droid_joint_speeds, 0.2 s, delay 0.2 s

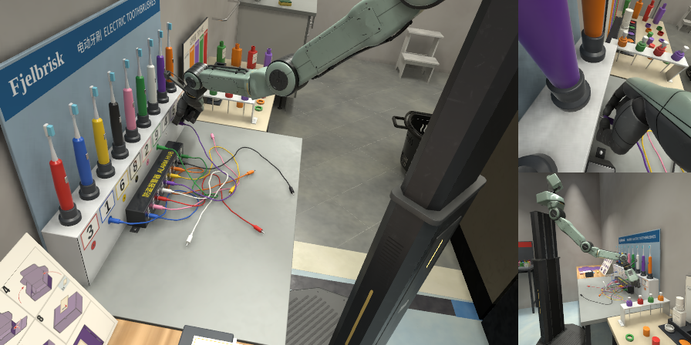R joints -15 37 41 -16 -55 87, 773 163 92, 14 44 -89, 53 -79 -31, 0, tips 22 43 128, 25 69 130, 8 54 75, -13 52 68. Torso joints 824. Base. Camera -314 815 844, 55 -58 -60, -66 -75 11

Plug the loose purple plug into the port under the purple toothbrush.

[0.03, 0.10, -0.17, 0.07, 0.07, -0.24, 1.00, 0.005, 0.036, -0.020, 0.006, -0.033, -0.022, 0.000, 0.000, 0.005, 0.000, 0.000, 0.000, 0.000, 0.000, 0.000, 0.00]
